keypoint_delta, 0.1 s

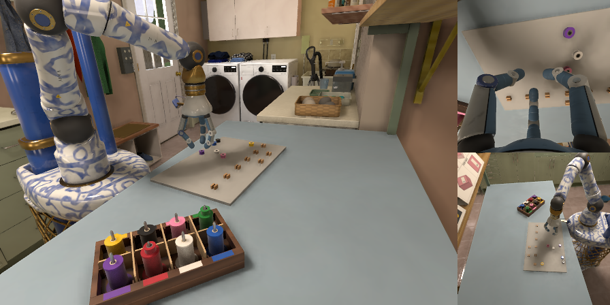R -102 276 737, 0 100 -1, 93 0 37, 36, tips 0 -26 146, 22 13 146, -23 13 146. Base. Camera 365, -2 39 92, 100 5 0

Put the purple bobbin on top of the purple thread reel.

R495510551499501492500500511t500500500i500500500m500501500 B500500500
